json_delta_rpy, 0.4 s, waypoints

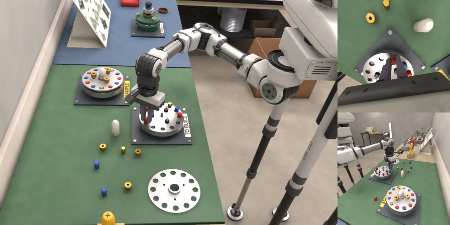R 692 9 931, 0 0 -100, 85 -53 0, 14. Base. Camera 743 895 1729, -11 -75 -65, -99 7 8

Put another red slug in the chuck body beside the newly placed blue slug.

{"arm": {"position": {"x": -0.4, "y": -0.2, "z": -6.0}, "grip": 0.25}, "base": {"forward": -0.2, "left": -0.1, "turn_left": 0.0}}
